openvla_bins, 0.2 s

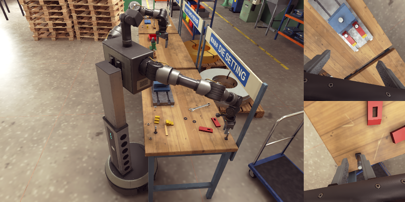R 549 223 1438, -2 79 62, 10 -61 78, 29. L 95 -536 1822, -1 78 62, -65 -48 59, 110. Base. Camera 1163, 1 -78 -62

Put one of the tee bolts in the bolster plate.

128 129 132 128 129 129 68 128 128 128 128 128 128 255 128 128 128
